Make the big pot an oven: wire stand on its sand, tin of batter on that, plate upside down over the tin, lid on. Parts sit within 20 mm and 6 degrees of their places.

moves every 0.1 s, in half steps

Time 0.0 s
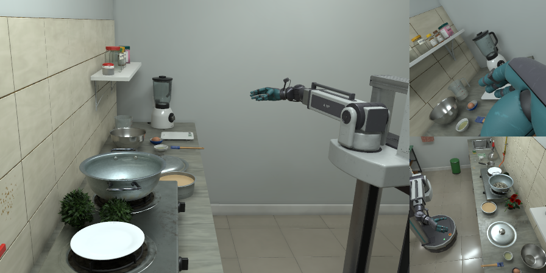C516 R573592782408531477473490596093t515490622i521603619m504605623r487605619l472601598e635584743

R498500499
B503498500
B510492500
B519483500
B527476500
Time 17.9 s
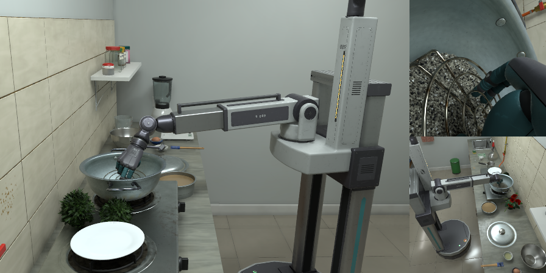C516 R430646598464593504489500401053t517514622i524581623m507582623r492529565l484531556e472597631

Rt499492500i500508500m500508500r500500503l500500502
Rt498491500i500507500m500507500l500500508
Rt498492500m500503500r499502509l500499508
R501496502t498494499m500502500l499501509
R504486501r499502506
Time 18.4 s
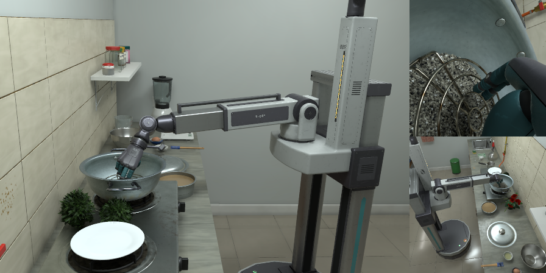C516 R431645598464593504489500401070t515503622i524589623m507588623r492530574l483530565e472596631

R511470501t500501500
R516452504502496499500t500503501r500500502l500501502
R520438513506492498500t501504501l500501502
R523424525510488497500r500500501l500501502
R525418530512484499500l500501502
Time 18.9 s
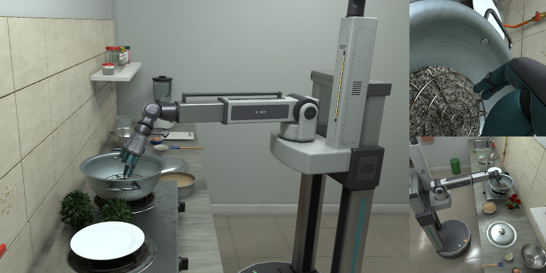C516 R436631601465593506494504400068t515506622i524589623m507589623r491531578l482532569e476583633

R523422531514482498500
R518434528512484497500
R510456522508488498500
R506476513506492498500
R502490506
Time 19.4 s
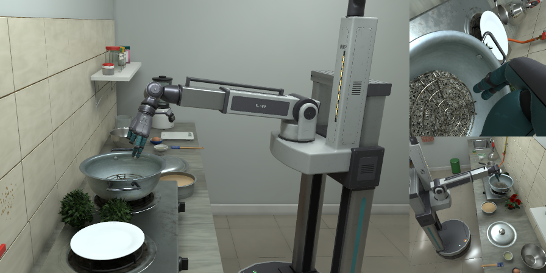C516 R441616607464593510507513401067t515507622i524589623m507589623r491531578l482533570e477568636

hold
hold
hold
hold
hold
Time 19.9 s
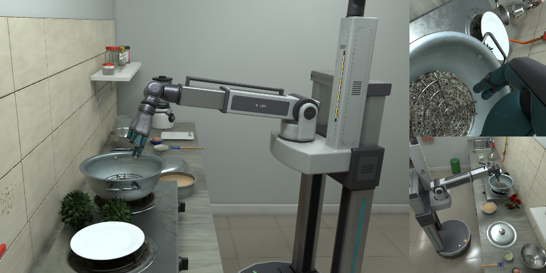C516 R441615607465593510507513401067t515507622i524589623m507589623r491531578l482533570e477568636

hold
hold
hold
hold
hold
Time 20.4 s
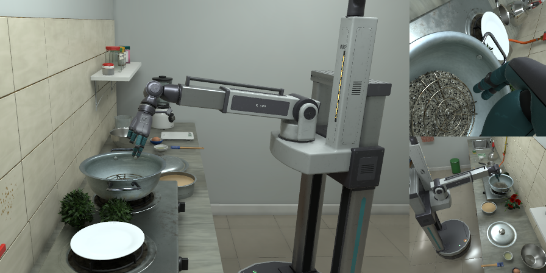C516 R441615607465593510507513401067t515507622i524589623m507589623r491531578l482533570e477568636

hold
hold
hold
hold
hold
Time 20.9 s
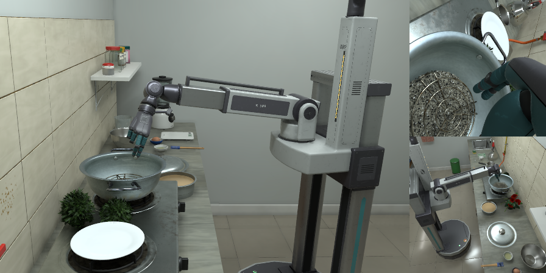C516 R441615607465593510507513401067t515507622i524589623m507589623r491531578l482533570e477568636

hold
hold
hold
hold
hold
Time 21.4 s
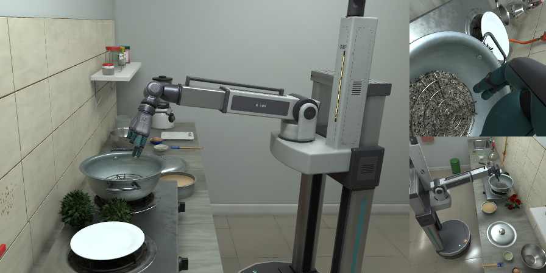C516 R441615607465593510507513401067t515507622i524589623m507589623r491531578l482533570e477568636

hold
hold
hold
hold
hold
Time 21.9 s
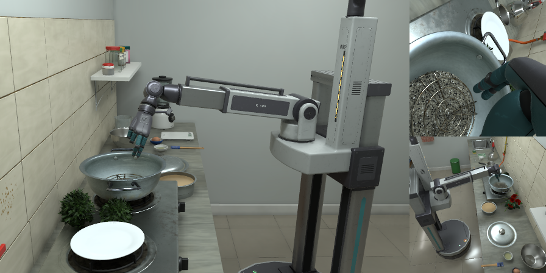C516 R441615607465593510507513401067t515507622i524589623m507589623r491531578l482533570e477568636

hold
hold
Rt500496500i499504499m499503500r500501503l500500501
Rt500490501i498510498m499508501r498508523l499504514
Rt500486500i498513497m498513500r496536542l494523531
Rt500487500i498511497m498513500r497561538l489552532
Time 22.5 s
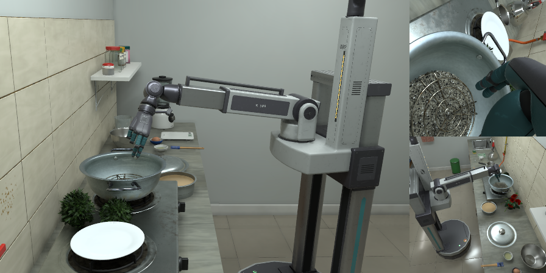C516 R441615607465593510507513401084t515498623i522598621m505596624r489540602l480537585e477568636

Rt500492499i499506498r498563518l490558517
Rt500497499l496543501
Rr500519497l500522493
Rr500507498l501511495
hold
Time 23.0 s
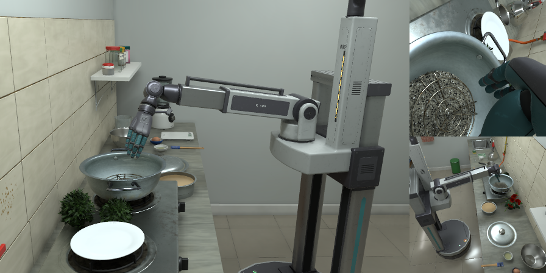C516 R441615607465593510507513401093t515491622i521604619m504605623r487604620l472597601e477568636

hold
hold
hold
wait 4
R505496511502498501500t500504500i500497501m500497500r500497500l500498501
R517490522507496502500t500508500i500494502m500494500r500493500l500496502
